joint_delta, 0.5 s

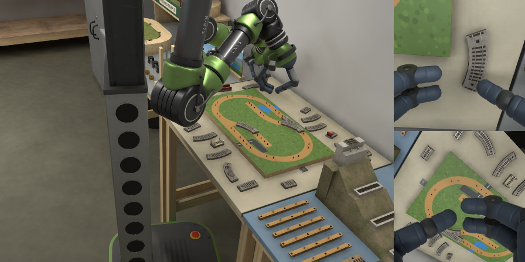R joints -40 -22 142 -38 -101 -124, 306 -120 1127, 0 0 -100, -87 50 0, 5, tips 0 -11 129, 12 10 131, -12 10 131. L joints 18 4 78 -41 -82 -87, 448 414 898, 1 1 -100, -25 97 1, 35, tips 0 26 129, 12 -26 131, -12 -26 131. Torso joints 831. Base. Camera -113 -1082 1663, 17 82 -55, 98 -17 4

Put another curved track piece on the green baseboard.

Rt500499500i500500500m500500500 L532524439490609425499t500500500i500500500m500500500 B500500500
